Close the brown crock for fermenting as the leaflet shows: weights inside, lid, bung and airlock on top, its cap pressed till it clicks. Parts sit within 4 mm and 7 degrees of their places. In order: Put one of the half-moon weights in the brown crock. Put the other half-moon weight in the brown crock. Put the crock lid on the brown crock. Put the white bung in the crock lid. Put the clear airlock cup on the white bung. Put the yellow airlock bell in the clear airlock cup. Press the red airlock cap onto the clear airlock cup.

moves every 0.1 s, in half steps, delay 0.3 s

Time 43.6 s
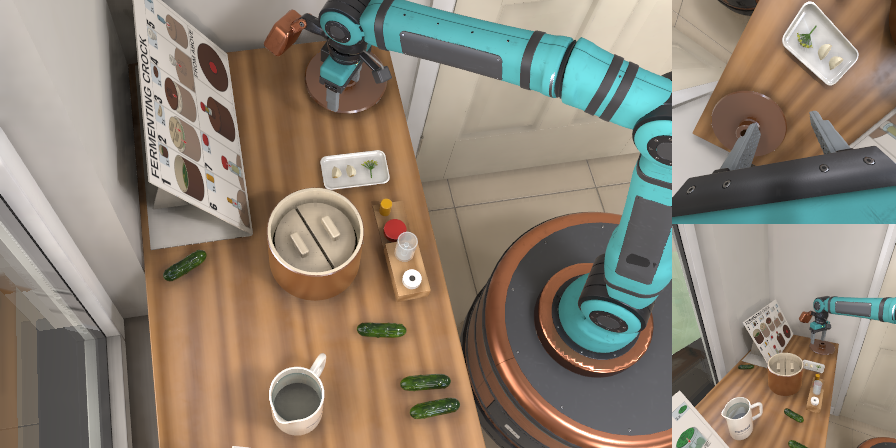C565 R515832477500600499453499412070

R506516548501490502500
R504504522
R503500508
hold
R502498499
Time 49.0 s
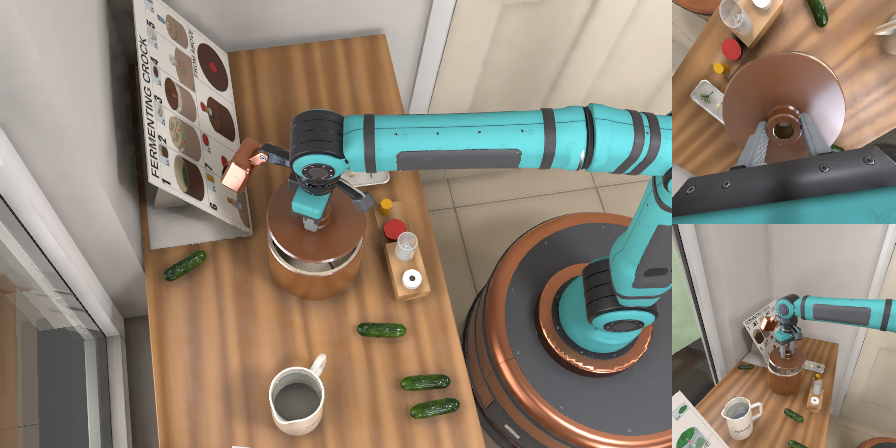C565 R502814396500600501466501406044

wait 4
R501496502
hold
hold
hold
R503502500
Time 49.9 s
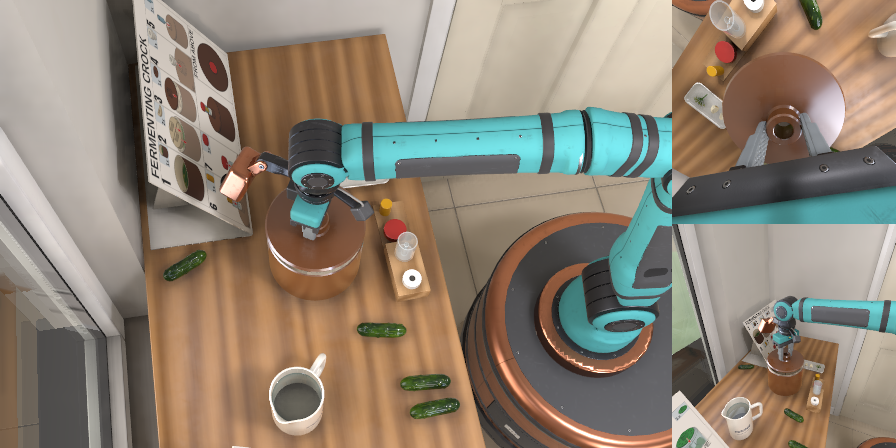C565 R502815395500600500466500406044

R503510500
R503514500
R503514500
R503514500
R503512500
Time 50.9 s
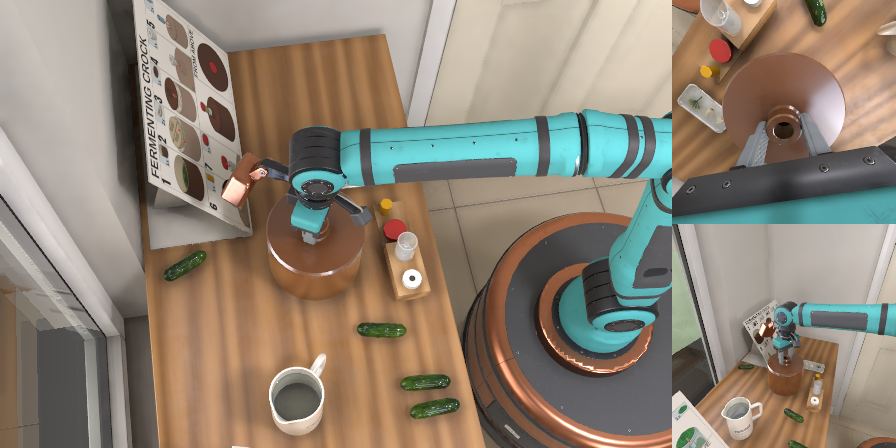C565 R502820395500600500466500406044

hold
hold
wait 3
R502484499
R503466500500500500496
R510440497500506500500
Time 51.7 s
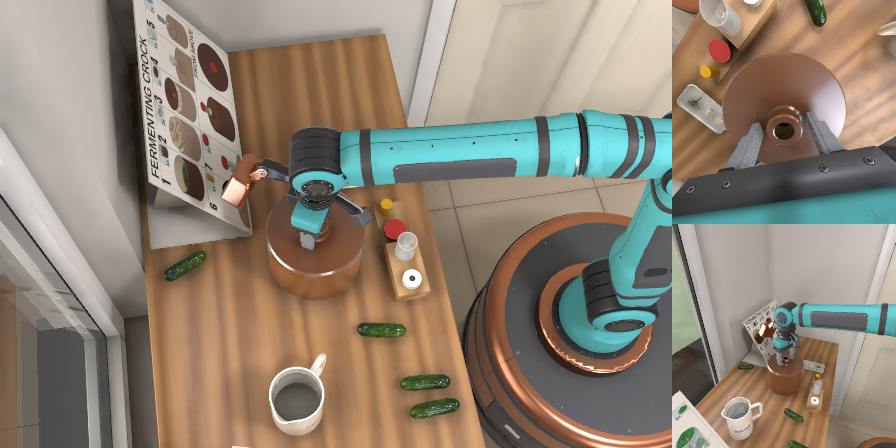C565 R502820395500600500466500406062

R524428495500516500500
R553444484500538500500
R583476474500560500500
R606504467500576500500
R616518464500584500500
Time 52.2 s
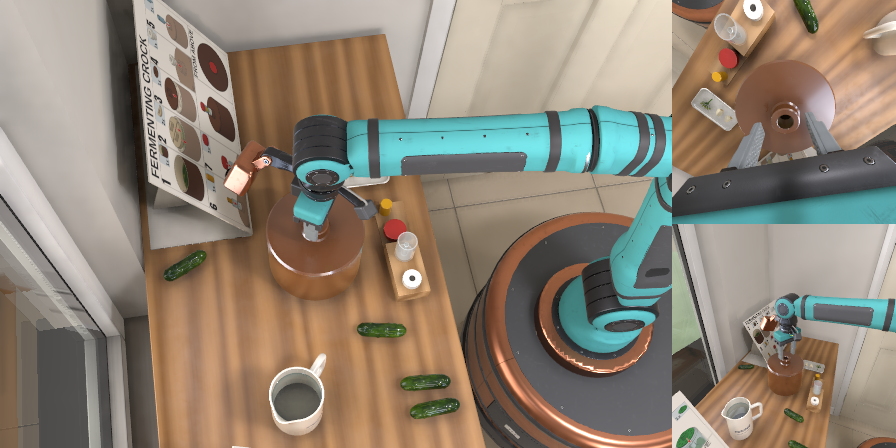C565 R506809394500600500456500410058

R618530463500586500500
R615540463500584500500
R603560467499574498500
R585578473499562498500
R561596481499544498500
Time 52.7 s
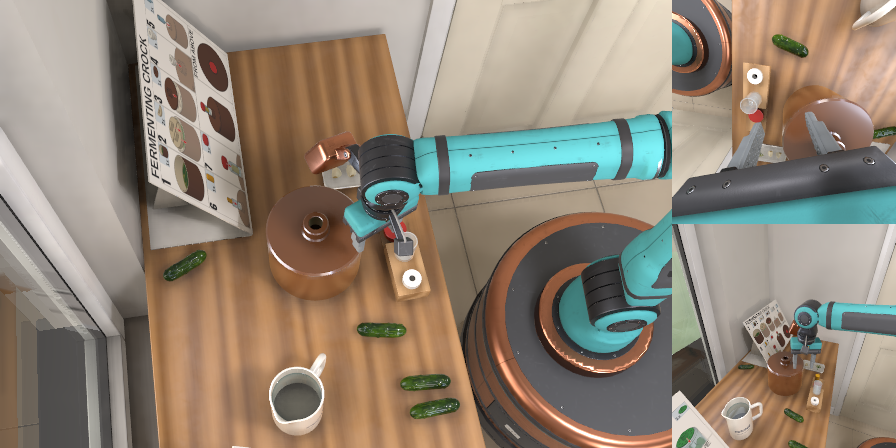C565 R532814386499600500410500457058

R540598490502528499500
R522578496500514500500
R510552497
R504526499
hold
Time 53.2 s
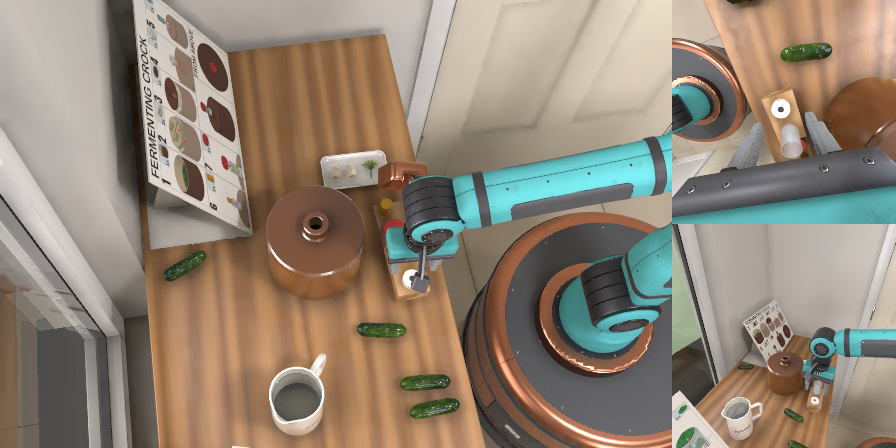C565 R545835382500600500400500491058

hold
hold
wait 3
R503506500
R503516500
R502530503
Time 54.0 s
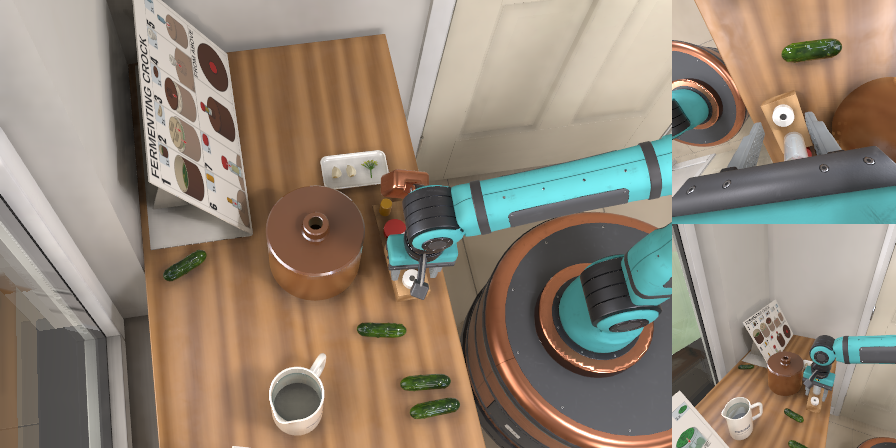C565 R546838381500600500400500491058

R502536503
R502532503
R503524500
hold
hold
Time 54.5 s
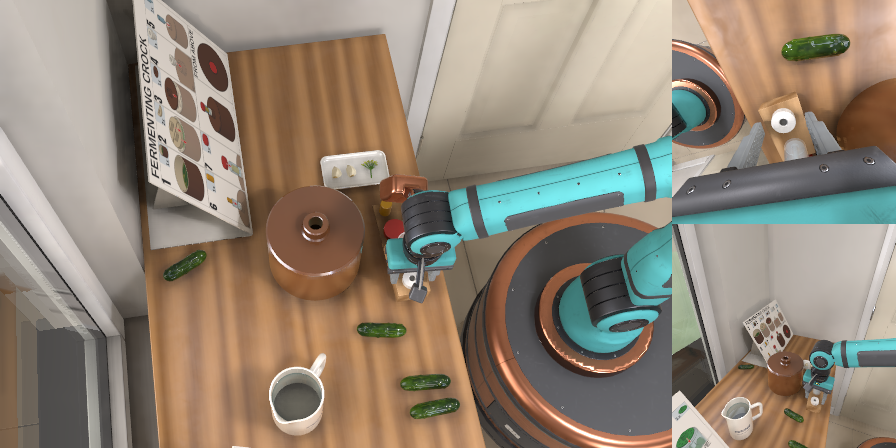C565 R546845382500600500400500491058

hold
R503498500500500500462
hold
hold
hold
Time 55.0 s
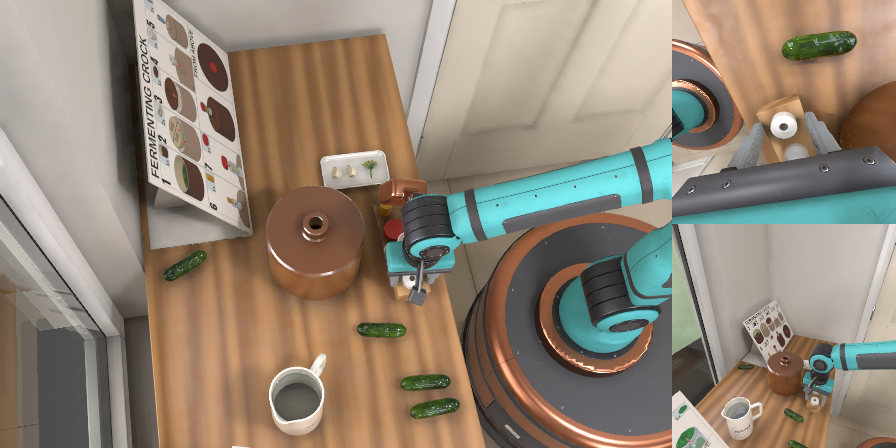C565 R546847382500600500400500491046

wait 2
R500484500
R500466500
R497436502
R492410503
R478392507
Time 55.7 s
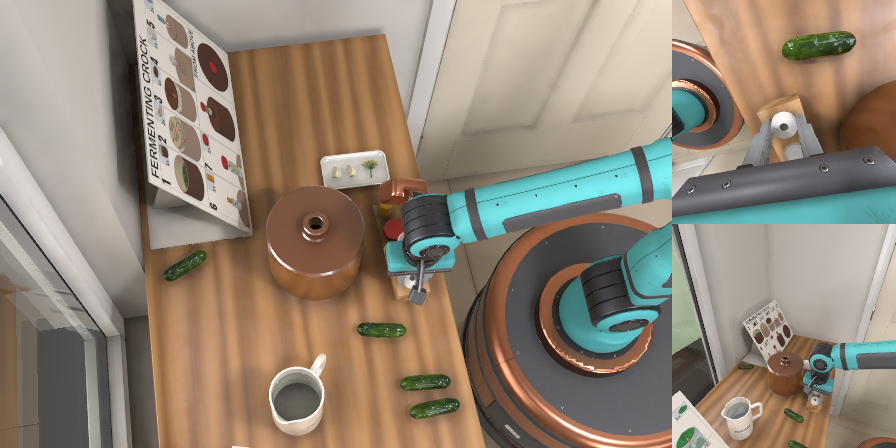C565 R546844382500600500400500491033

R461388512
R441396518
R427404523
R415416527
R405428530
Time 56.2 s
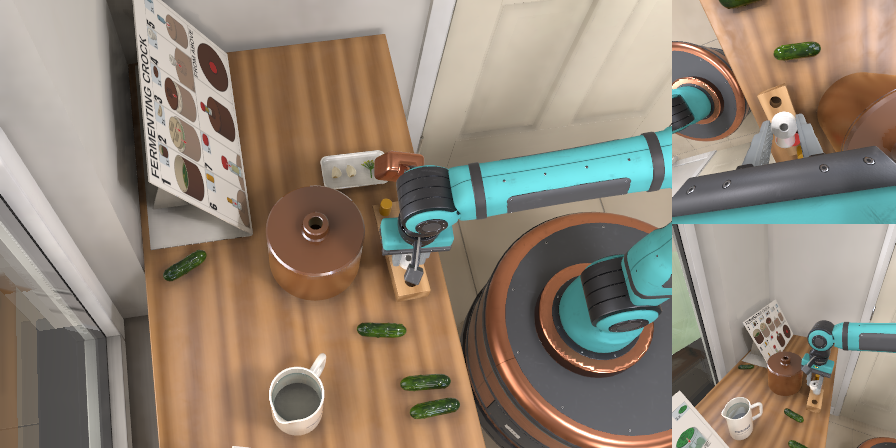C565 R539821384500600500400500491033

R396444532
R390460534
R393478534
R405494530
R435512520
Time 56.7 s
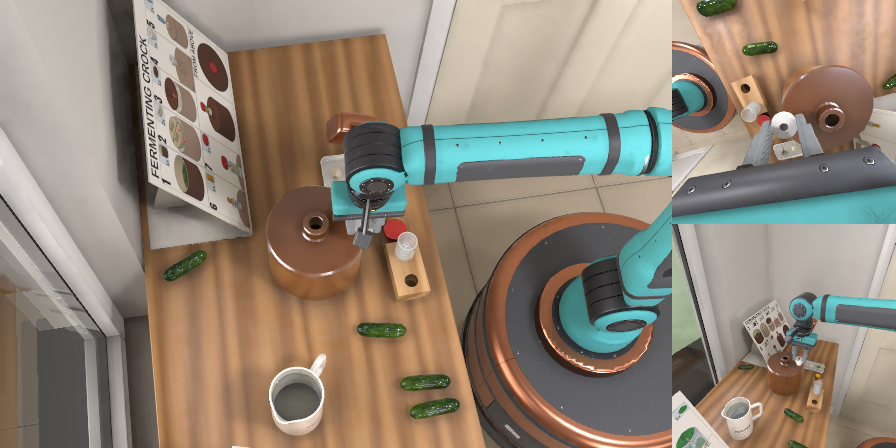C565 R516805391500600500400500491033

R466522511
R490518503
hold
hold
hold
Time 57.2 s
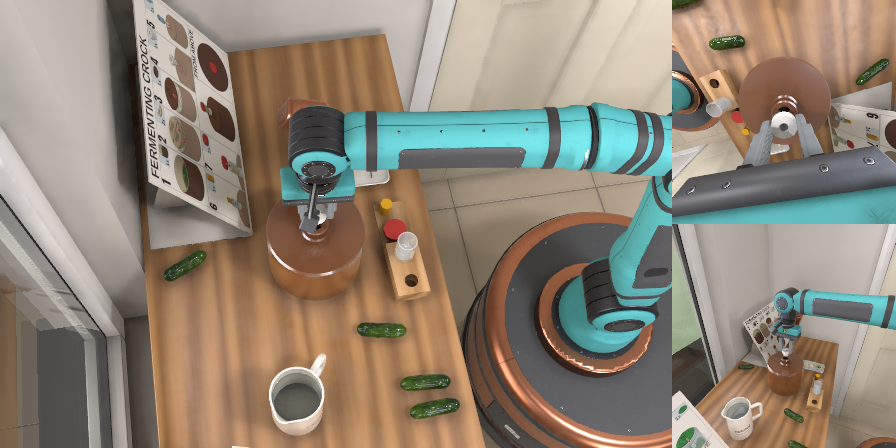C565 R502807395500600500400500491033

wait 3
R503504500
R503512500
R503518500
R501518502
R503518500
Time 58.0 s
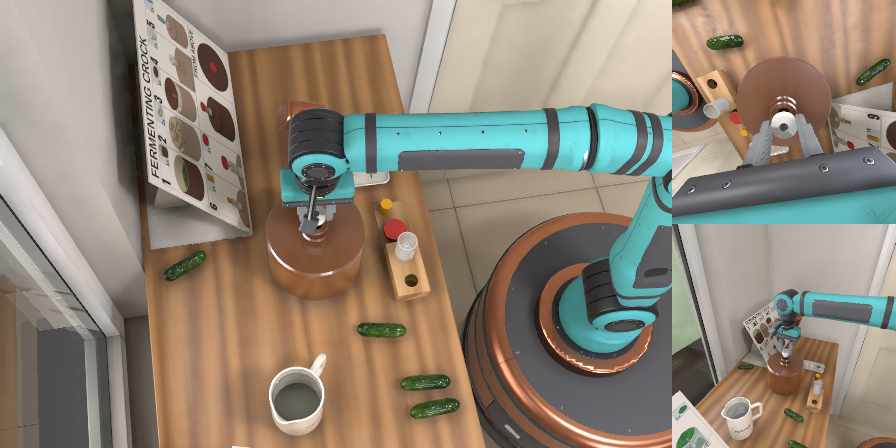C565 R502809395500600500400500491033

R502518499
R502516499
R500514500
R503508500
hold
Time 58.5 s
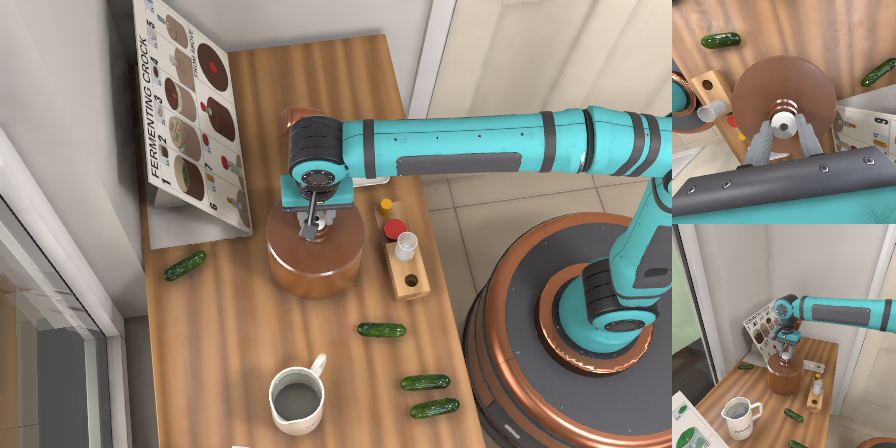C565 R502814395500600500400500491033

R503500500
hold
hold
R503500500500500500519
hold
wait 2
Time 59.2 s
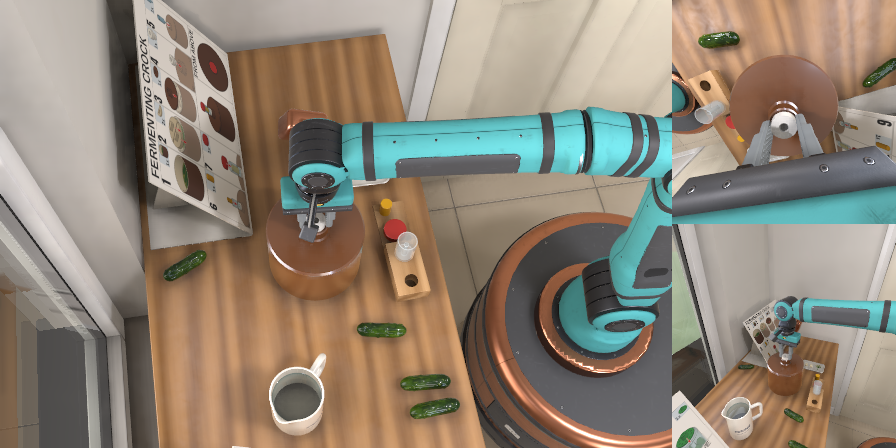C565 R502815395500600500400500491038

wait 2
R500484500
R503468500500500500508
R517448499
R537440499500502500500
R569460498500504500500
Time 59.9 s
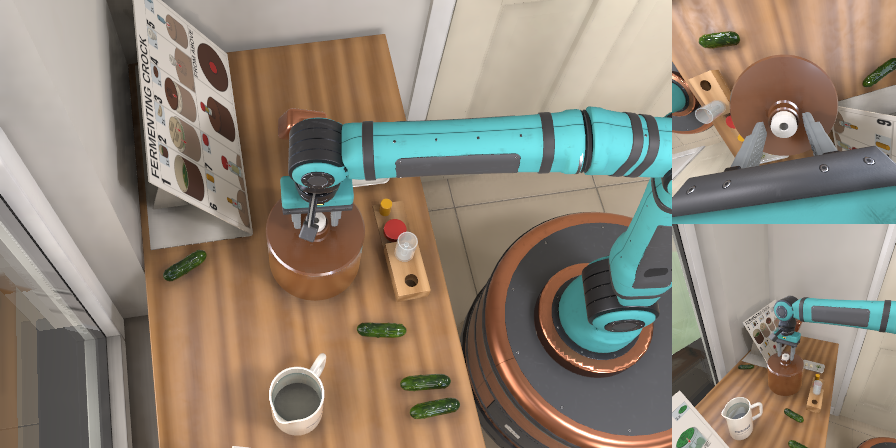C565 R502813395500600500400500491052

R596490500500506500500
R616514500500508500500
R621522501500508500500
R617536499500506500500
R610550499502506499500
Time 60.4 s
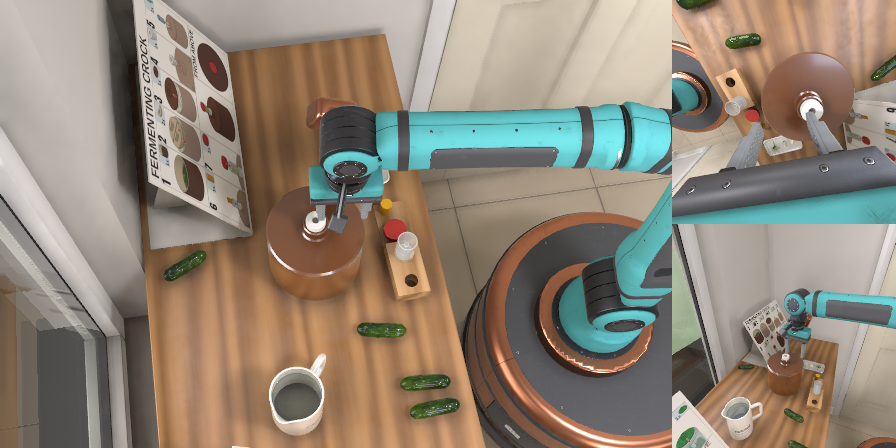C565 R518807395500600500400500495060

R587570499
R560580500500504500500
R533570500
R516548501
R506522501
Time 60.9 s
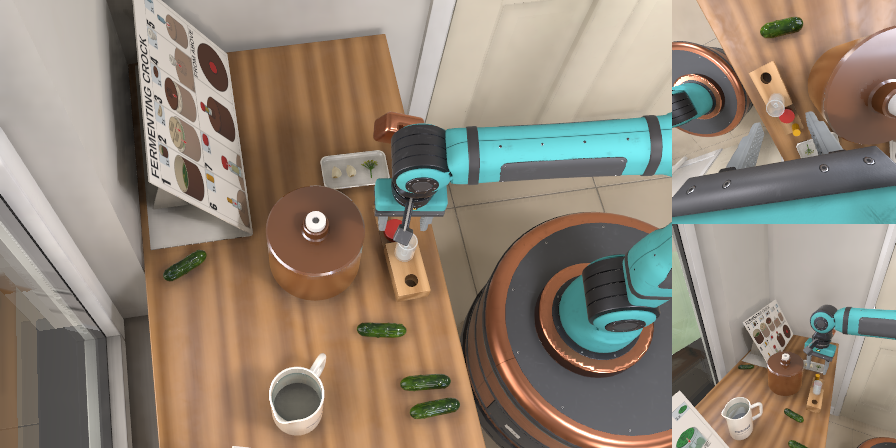C565 R541820395500600500400500499060

hold
R500500500
R502498499
hold
hold
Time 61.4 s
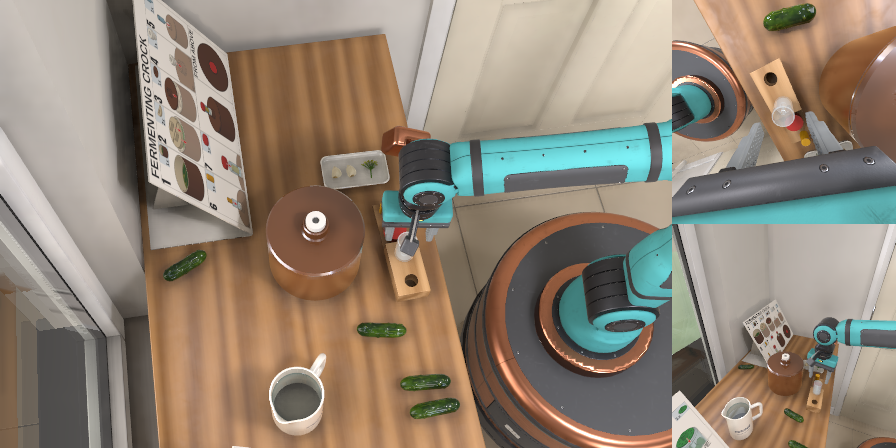C565 R543827395500600500400500500060

hold
R501506502
R504518502
R504538502
R504552502
R503558500
R503554500
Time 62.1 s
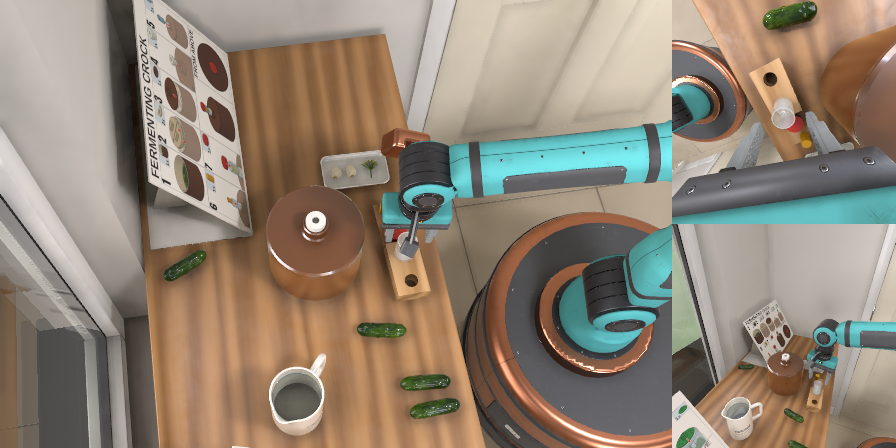C565 R543831395500600500400500500060

R503542500
R503528500
hold
hold
hold
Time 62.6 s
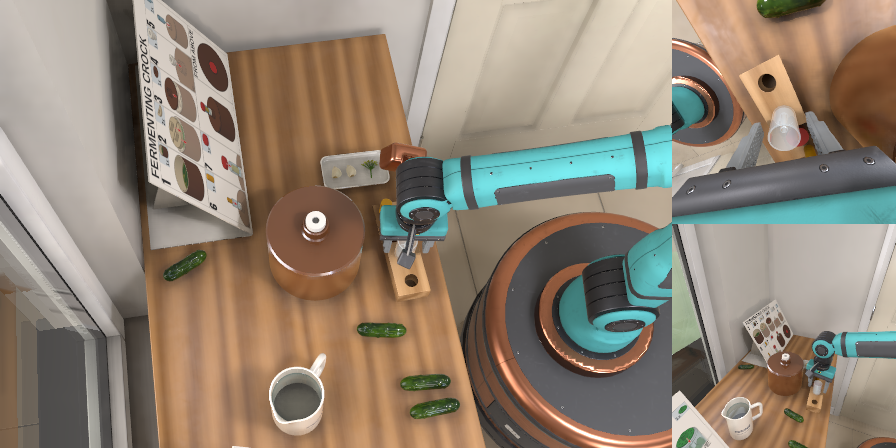C565 R543843395500600500400500500060

R502498499500500500462
hold
hold
hold
hold
hold
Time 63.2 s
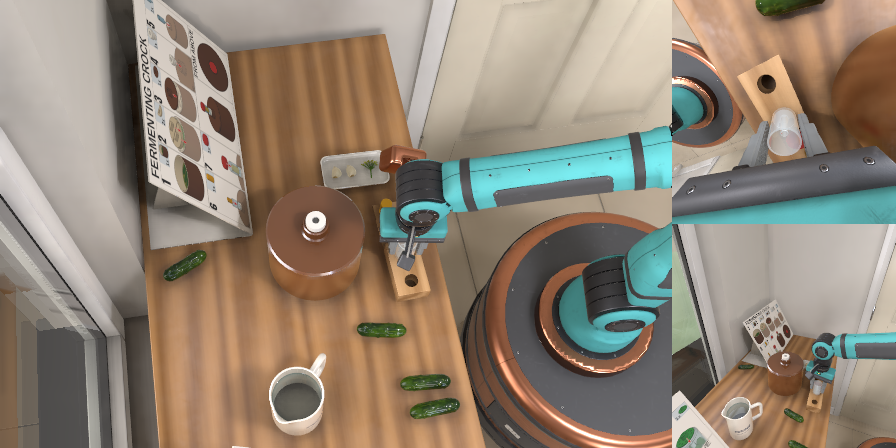C565 R543843395500600500400500500035

R501486502
R501472502
R503448500
R502428499
R497406500
R490394500
R477390500
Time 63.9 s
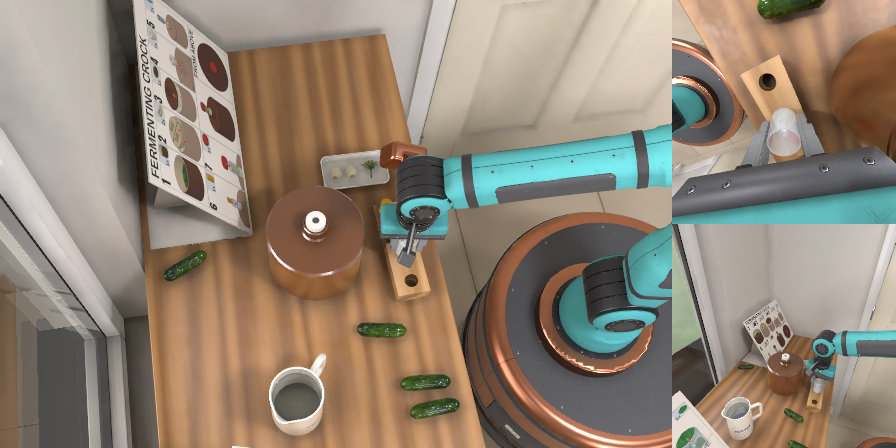C565 R543837395500600500400500500034

R462394499
R442404499
R424416500
R410434501
R402446500
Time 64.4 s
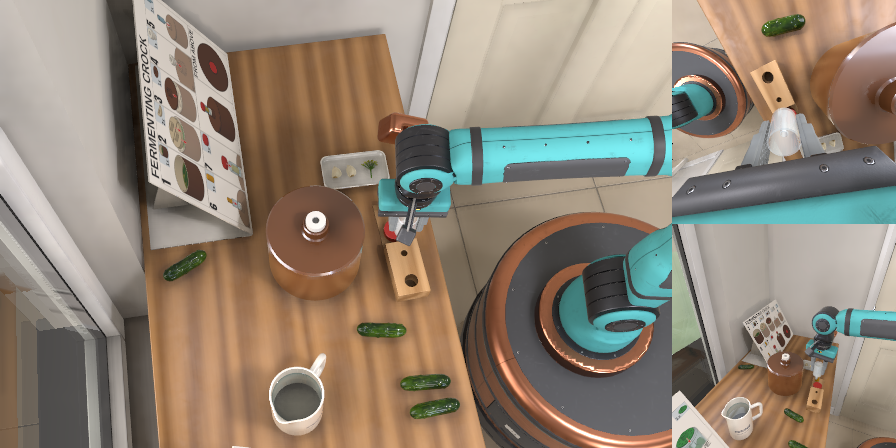C565 R538813395500600500400500500034

R396454499
R396458499500500500500
R407468500
R423480501
R453498501
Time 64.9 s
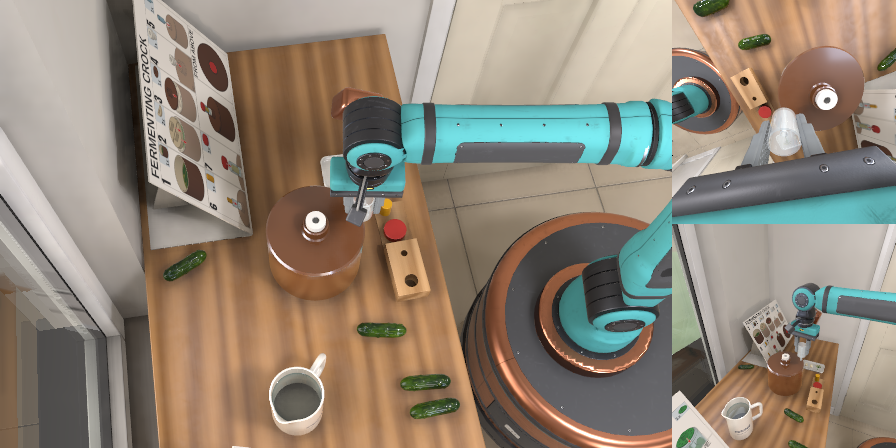C565 R516798395500600500400500500034

R476510501
R493510500
hold
hold
hold
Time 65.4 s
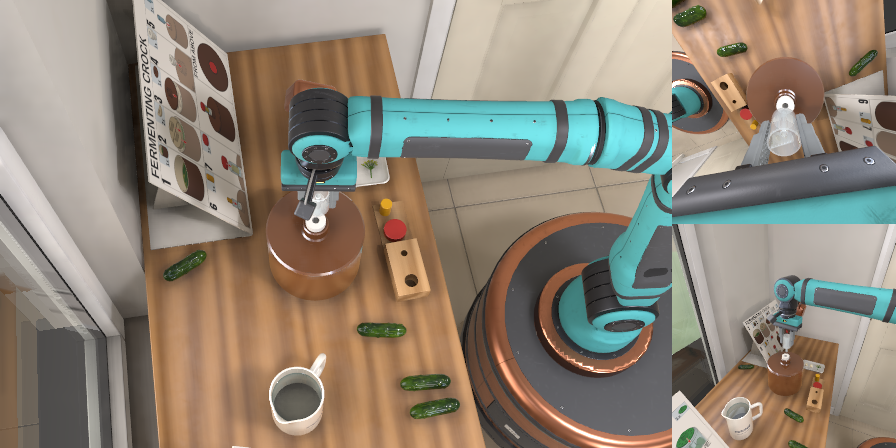C565 R502796395500600500400500500034

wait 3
R502510499
R503520498
R503526498
R502526499
R502532499
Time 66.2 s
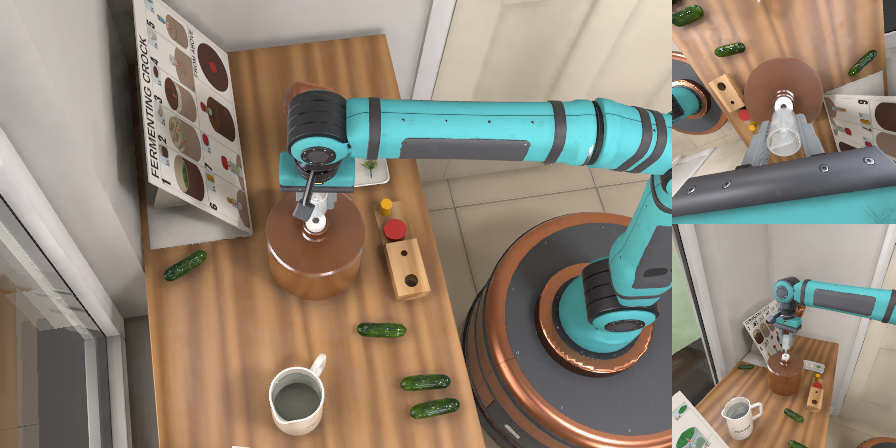C565 R502798395500600500400500500034

R503536500
R503532500
R503522500
hold
hold
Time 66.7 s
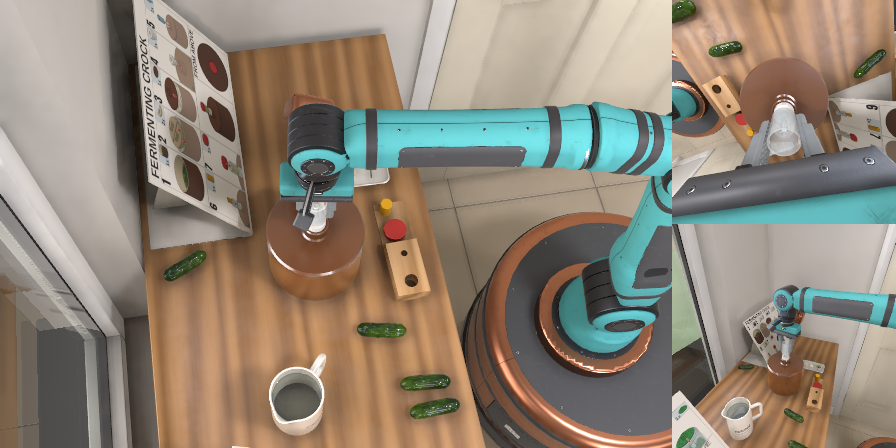C565 R502806395500600500400500500034

hold
R500500500500500500520
hold
hold
hold
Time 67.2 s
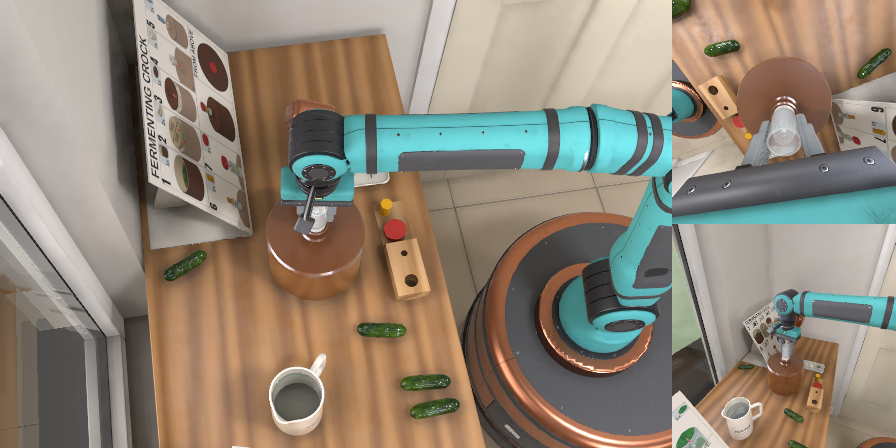C565 R502808395500600500400500500034

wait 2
R503484500
R503468500
R503440500
R507422502500500500492
R520420513
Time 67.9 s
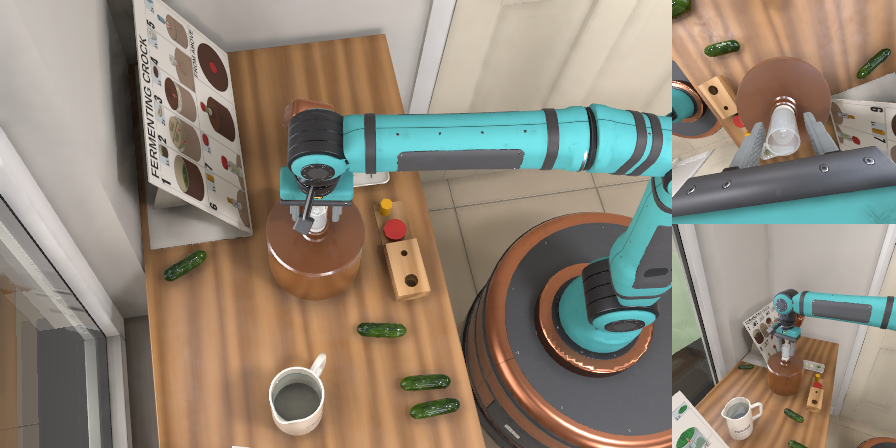C565 R502806395500600500400500500054

R538436527
R562470546
R582502558
R592526568
R594536567
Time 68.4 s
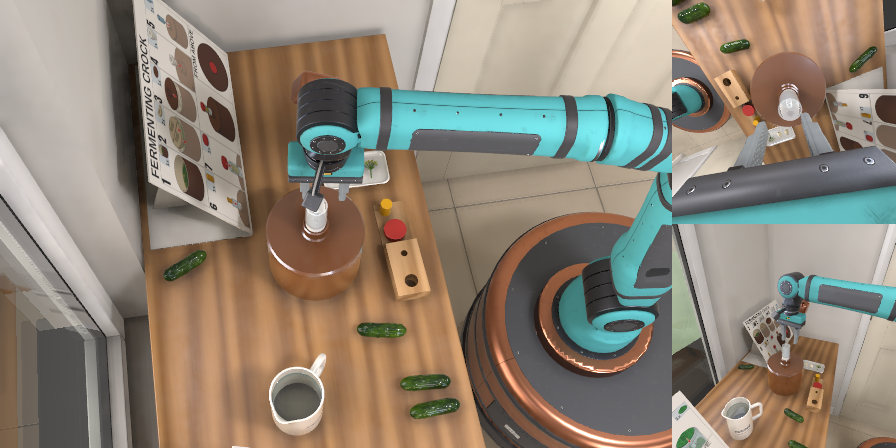C565 R508792399500600500400500500046

R587552565
R579568558
R564586547
R548600534
R530610520
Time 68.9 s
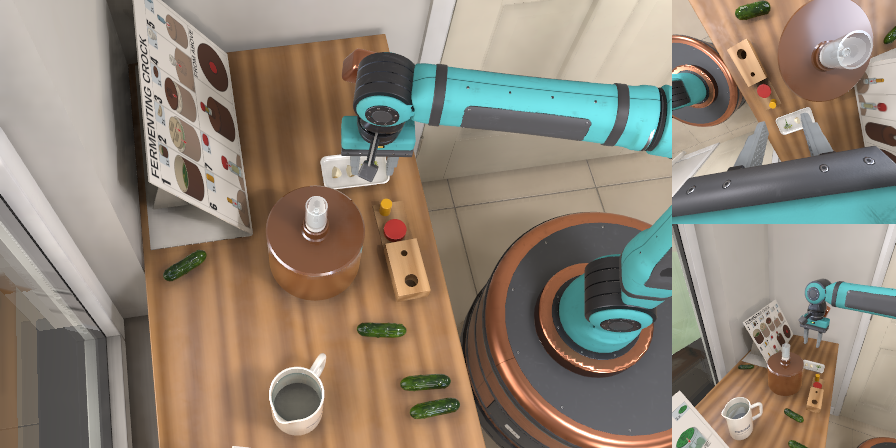C565 R528802415500600499400500500046

R516614511
R507610502
R503602500
R502576499
R503550500
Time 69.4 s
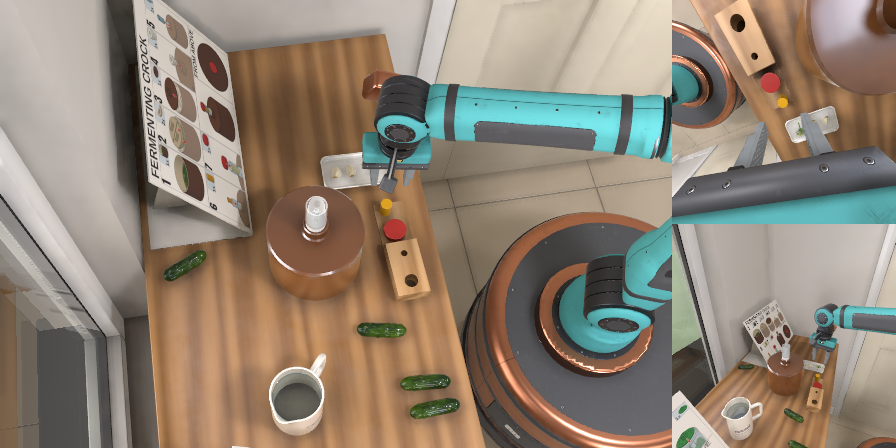C565 R535828420500600500400500500046

R502524499
hold
hold
hold
hold
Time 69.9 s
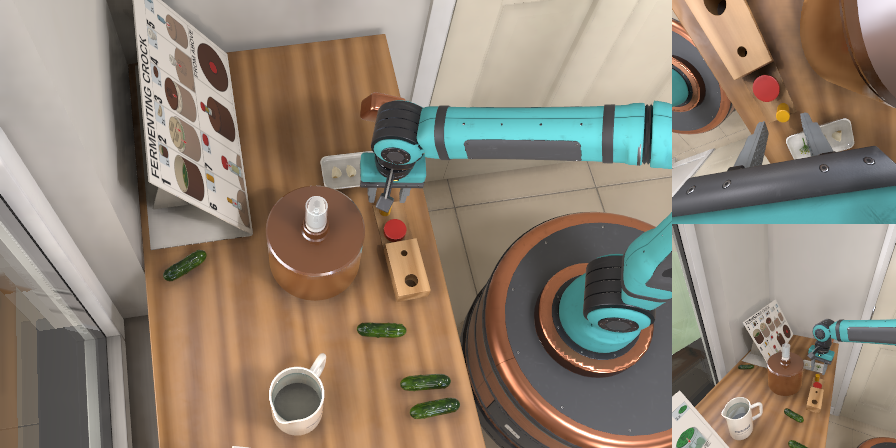C565 R535840420500600500400500500046

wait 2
R503504500
R504514502
R504526502
R506532501
R504528499
R503518500
R503508500
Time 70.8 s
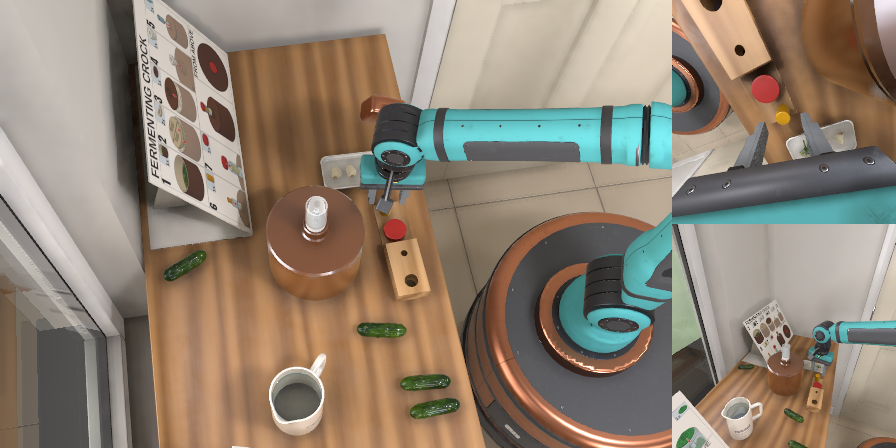C565 R535844420500600500400500500046

hold
hold
R502498499500500500460
R502498499500500500460
R502498499500500500460
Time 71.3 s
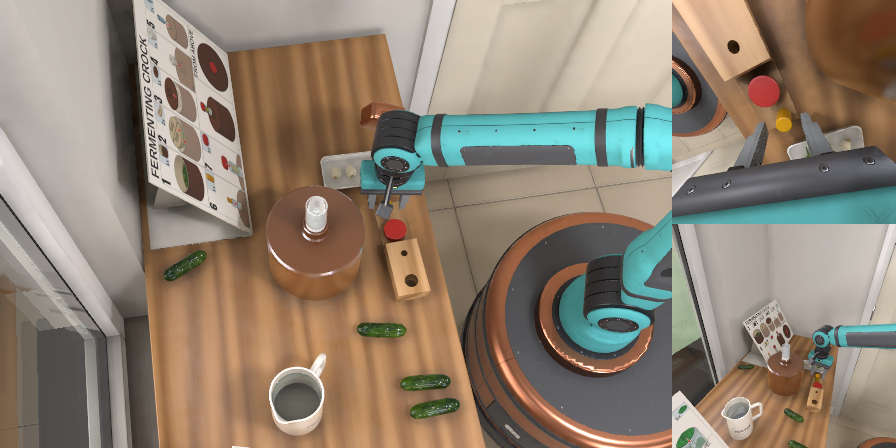C565 R536847420500600500400500500046

R502498499500500500476
hold
hold
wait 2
R501484502
R501468502
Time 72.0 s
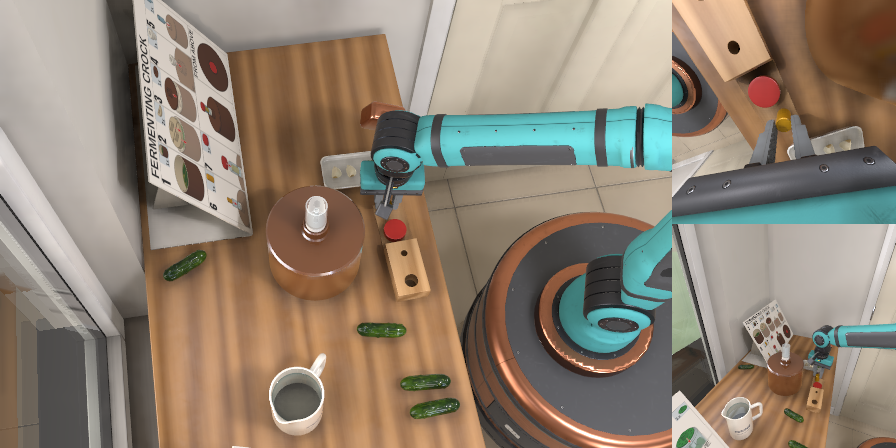C565 R536847420500600500400500500021

R502444499
R502422499
R502400499
R500386497
R495380494
R486380488
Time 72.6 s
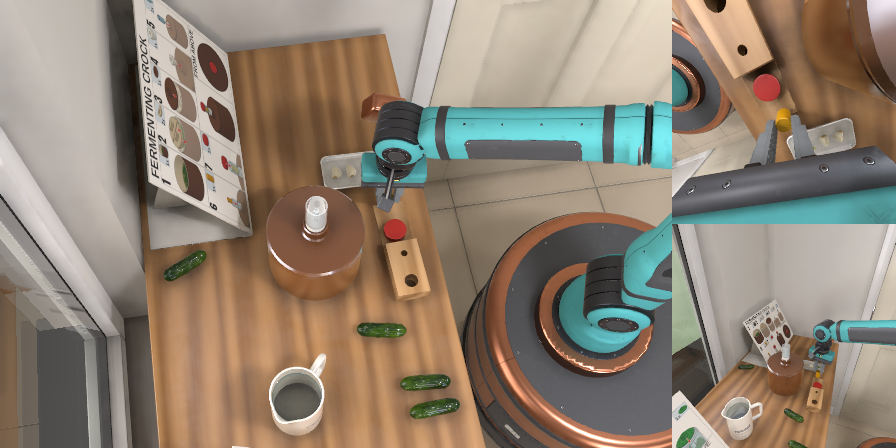C565 R536836420500600500400500500021

R473386478
R460392467
R446402458
R435412451
R425424444
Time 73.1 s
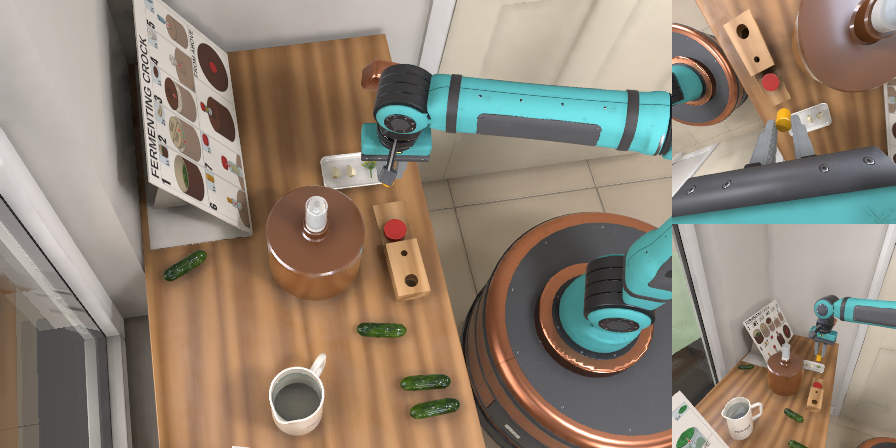C565 R532809417500600500400500500021

R421430439
R419436436
R421444439
R432470447
R446498458
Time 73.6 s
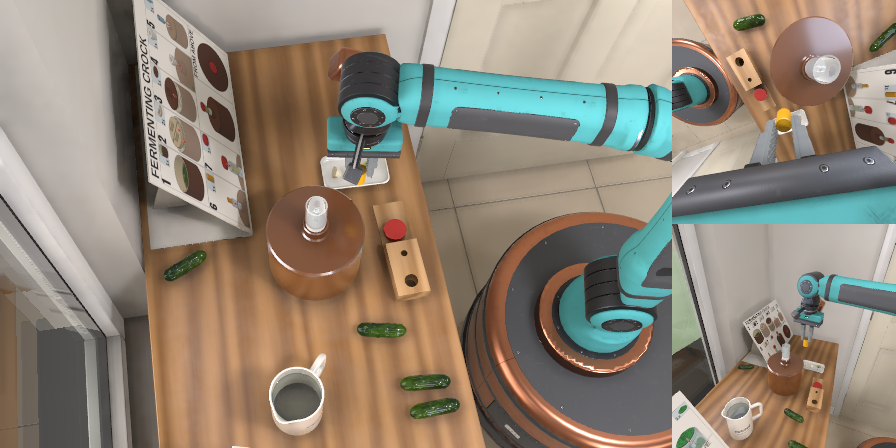C565 R515789405500600501400500500021

R468520474
R486528488
R498520497
hold
hold
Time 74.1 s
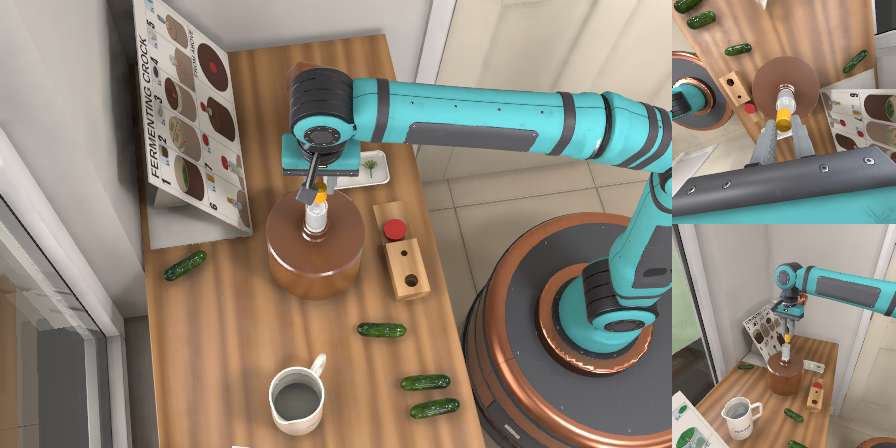C565 R502786395501600500400501500021

hold
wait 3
R502504499
R502512499
R502520499
R503524500
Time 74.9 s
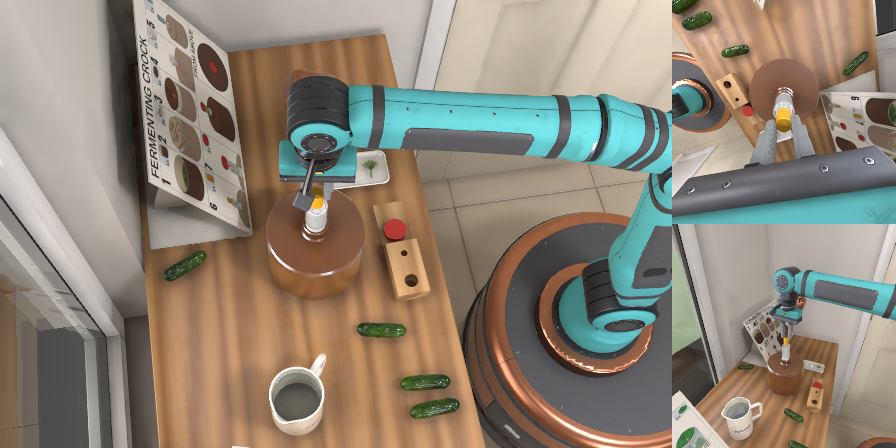C565 R502789395500600500400500500021

R503528500
R503530500
R503526500
R503518500
hold
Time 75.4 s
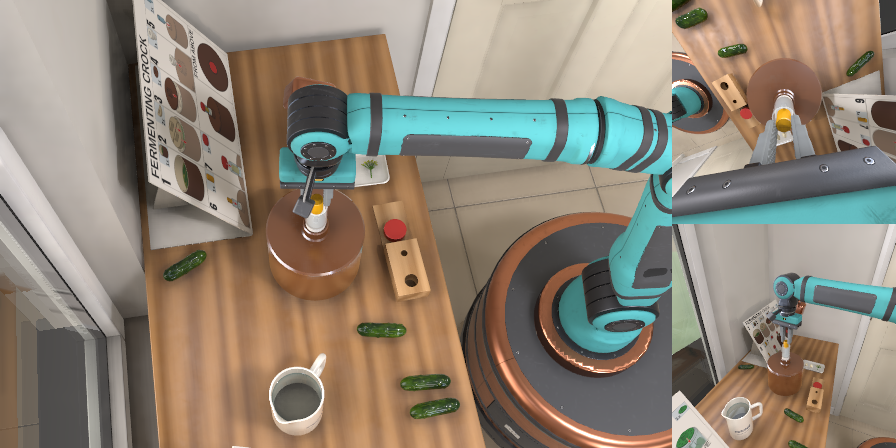C565 R502795395500600500400500500021

R502500499
hold
hold
R501498502
R501498502500500500519
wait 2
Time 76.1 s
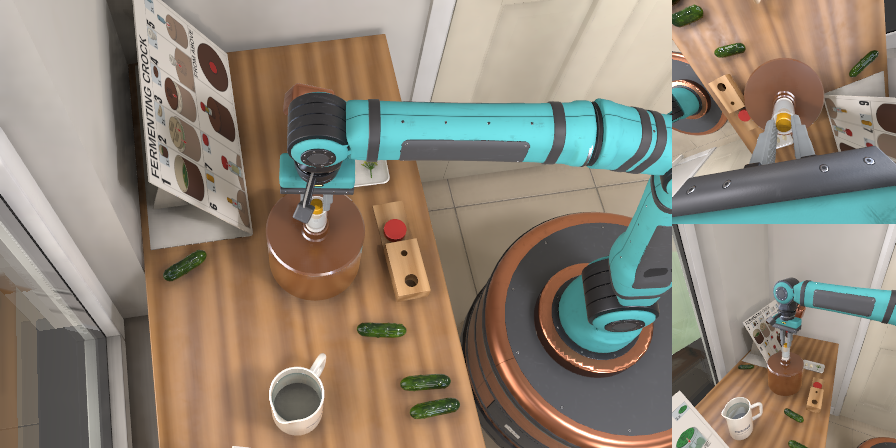C565 R502798395500600500400500500021

hold
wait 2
R503486500
R506472501500500500526
R515452503500496500500
R529442508500492500500
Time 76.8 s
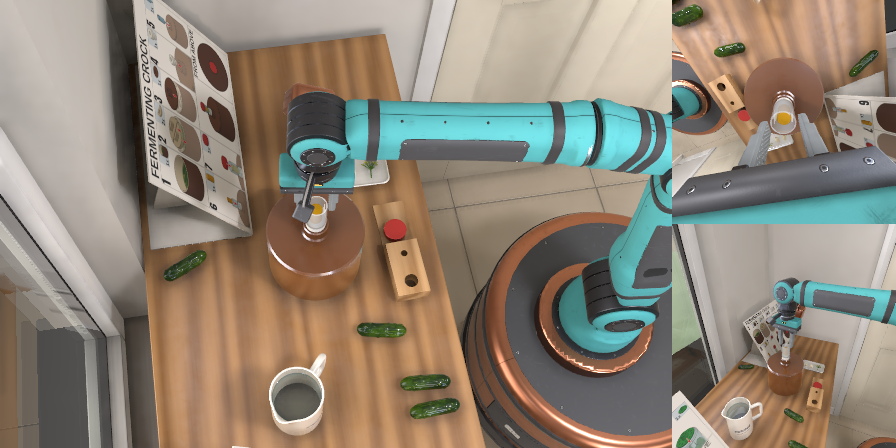C565 R502797395500600500400500500040

R555462519500486500500
R576492527501482502500
R591524534500478500500
R594542534500476500500
R593558533500474500500
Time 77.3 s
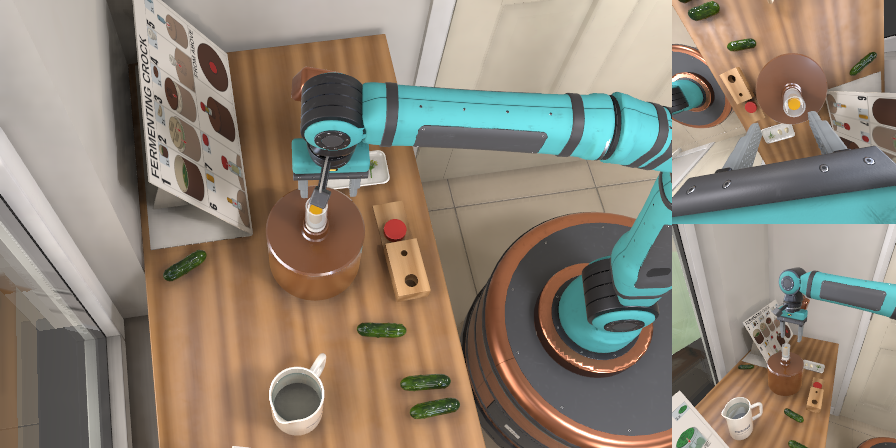C565 R511789398500600500400500492066

R589566531500476500500
R580578529500480500500
R568588523500484500500
R552598518501488502500
R537604512501490502500
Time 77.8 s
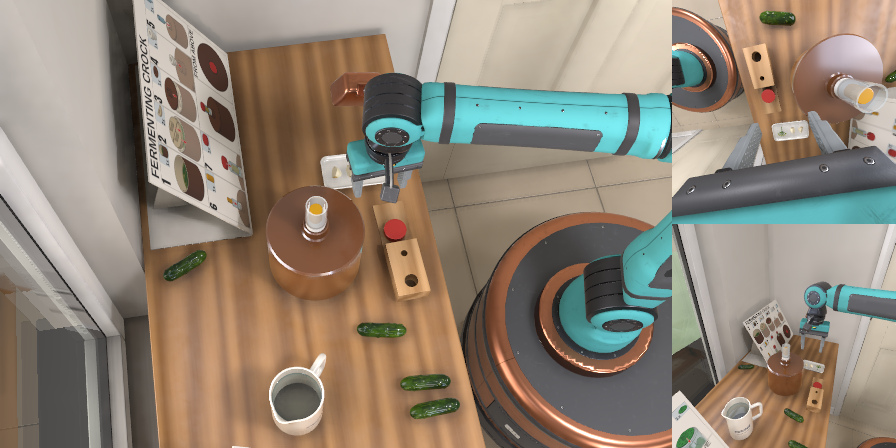C565 R531804406500600500404500473066

R523610507
R512612503502498499500
R506606501
R503594500
R503568500
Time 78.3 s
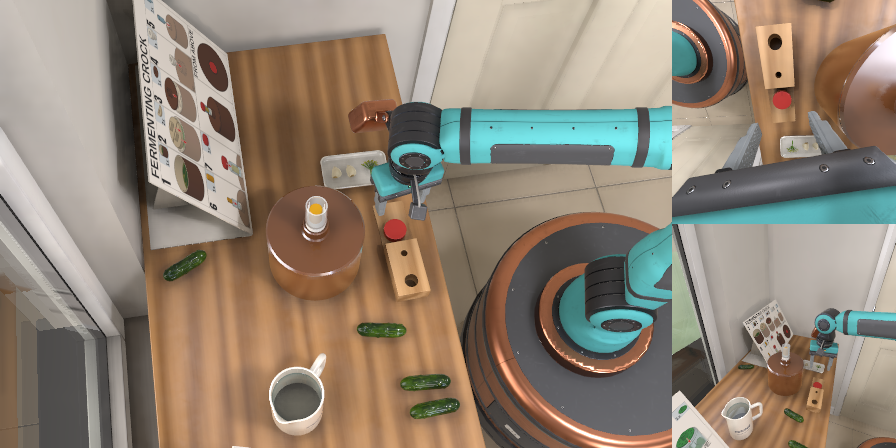C565 R539829409500600500406500466066

R503544500
R502520499
hold
hold
R501498502
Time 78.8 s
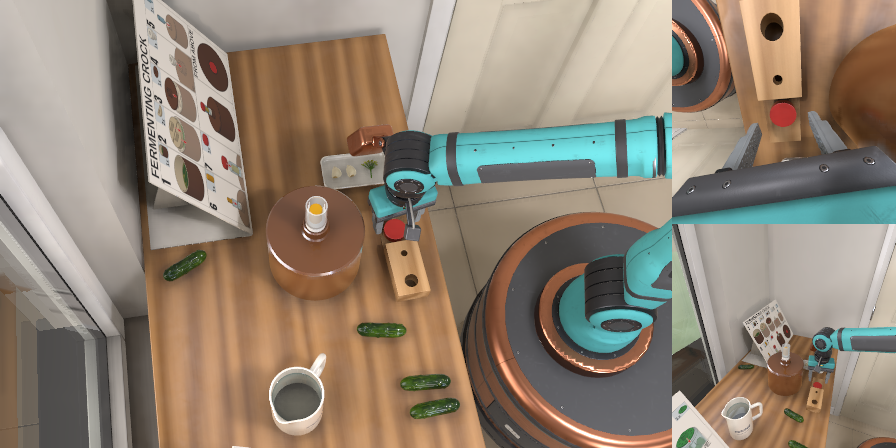C565 R540845409500600500406500466066

hold
hold
R502498499
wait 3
R503506500
R503518500
R504532502
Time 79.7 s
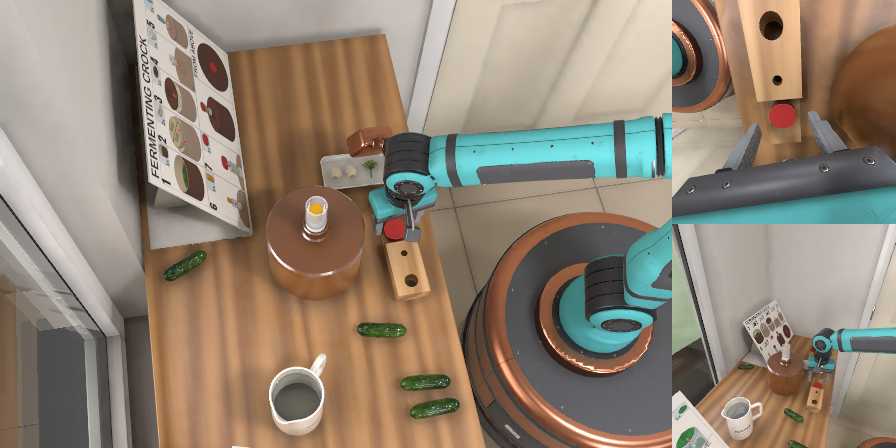C565 R540845409500600500406500466066

R504540502
R503534500
R502524499
R502510499
hold
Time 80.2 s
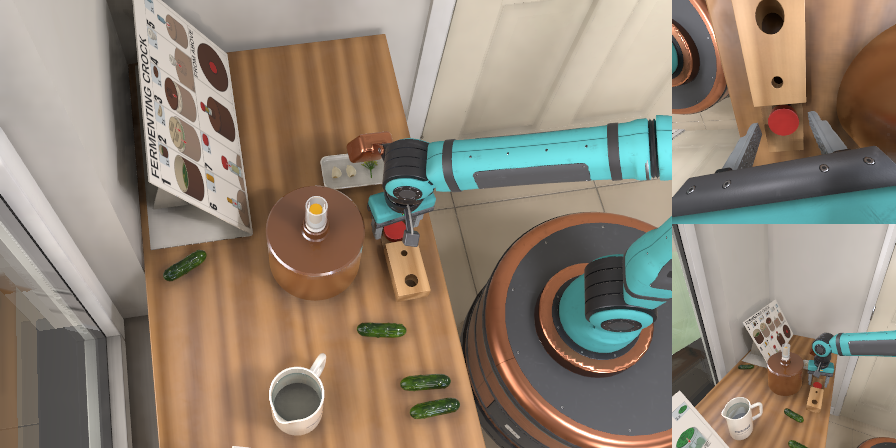C565 R540852409500600500406500466066

hold
R503498500500500500463
hold
hold
hold
